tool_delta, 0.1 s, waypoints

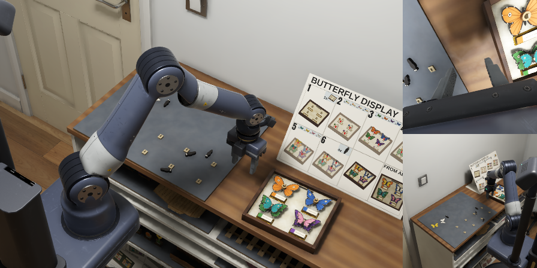R 171 1357 1180, 0 100 -2, 78 -1 -63, 56. Base. Camera 1443, 2 72 69, 100 -3 0

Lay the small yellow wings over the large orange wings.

R508447499500500497500 B500500500
